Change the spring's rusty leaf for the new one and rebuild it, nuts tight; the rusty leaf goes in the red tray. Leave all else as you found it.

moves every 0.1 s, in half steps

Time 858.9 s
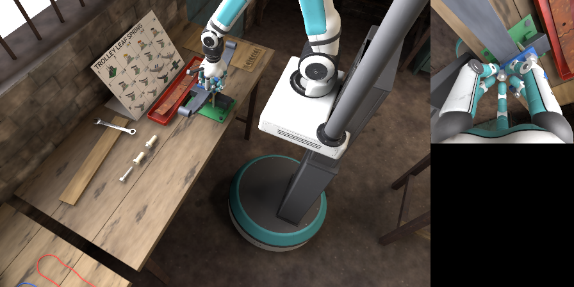C557 R493723468500600500536500593029t500477646i521493646m513518646r487518646l479493646e547577448

R502498499500396500500
R503498501500396500500
R503498501500396500500
R503498501500398500500
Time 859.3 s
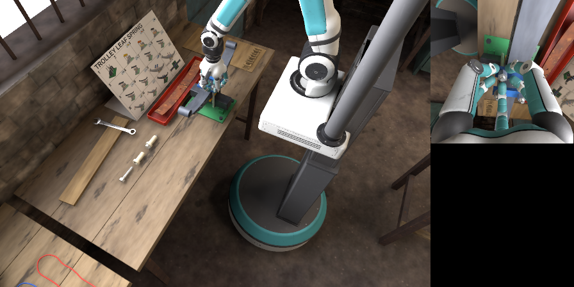C557 R493723468500600500458500591030t500477646i522493647m514519646r487518646l479493646e547577448

R503498501498398501500
R503498501498396501500
R503498501500396500500
R503498501500398500500
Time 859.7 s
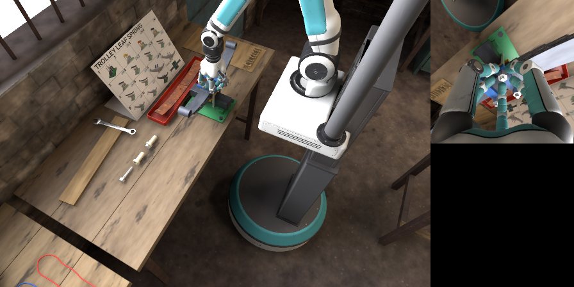C557 R493723468500600500406500535030t500477646i522493647m514519646r487518646l479493646e547577448

R503498501500398500500
R503500501500396500500
R504500501500396500500
R503498501501398502500
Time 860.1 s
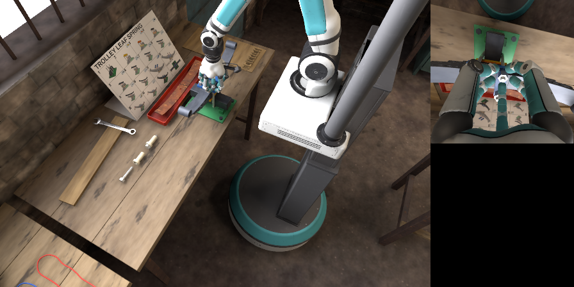C557 R493723468500600500409500458030t500477646i522493647m514519646r487518646l479493646e547577448

R503498501501398502500
R504498499500396500500
R504498499500396500500
R503498501500396500500
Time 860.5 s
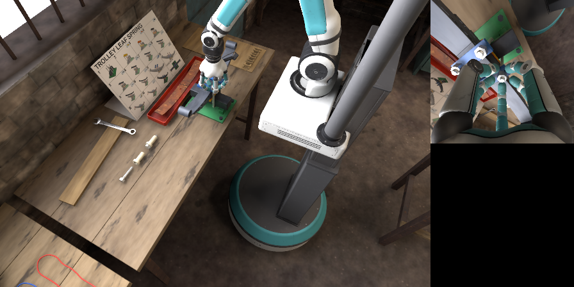C557 R493723468500600500466500406030t500477646i522493647m514519646r487518646l479493646e548577448

R503498501500398500500
R503498501500398500500
R503498501500402500500
R503500501500412500500
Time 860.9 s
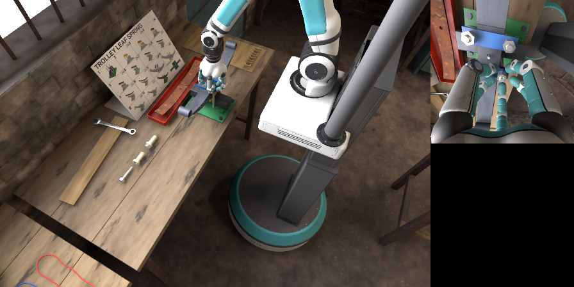C557 R493723468500600500541500409030t500477646i522493647m514519646r487518646l479493646e547577448

R503500501500436500500
R503498501500470500500
hold
hold
